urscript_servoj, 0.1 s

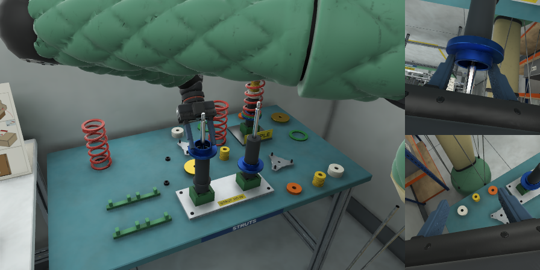R joints 74 38 -80 104 -58 99 -96, 615 -69 387, -68 18 -71, 25 97 0, 80. L joints 90 59 -119 108 114 -94 44, 544 372 237, -71 1 -70, 0 -100 0, 56. Torso joints 818. Camera -136 605 744, 79 -27 -55, -31 -95 2
servoj([1.2852, 0.6621, -1.4032, 1.8238, -1.0182, 1.7246, -1.6671]) # right
rq_move(69) # right
servoj([1.5698, 1.0245, -2.0821, 1.8766, 1.9813, -1.6343, 0.7636]) # left
rq_move(126) # left
set_torso([0.818])

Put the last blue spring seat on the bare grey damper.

servoj([1.5628, 1.0226, -2.0822, 1.8723, 1.9773, -1.6290, 0.7609]) # left
rq_move(149) # left
